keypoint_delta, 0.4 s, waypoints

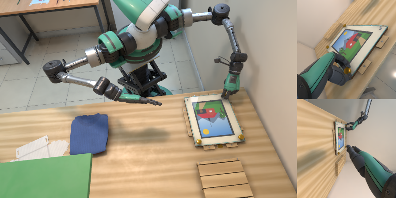R -82 733 407, 34 64 -69, 90 -1 43, 30, tips 55 104 74, 27 144 97, 5 153 102, -18 145 97, -40 123 85. L 388 886 625, 1 100 1, 29 -1 96, 16, tips 15 -31 124, 24 -61 125, 5 -62 125, -10 -42 56, -22 -41 51. Base. Camera 922, -5 82 57, 100 6 0

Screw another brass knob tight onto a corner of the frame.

R500499500505501502497501498t500500500i500500499m500500500r500498501l500501499 L500502501507500476493500520t501479492i498510496m500510496r500500500l501500501 B500500500
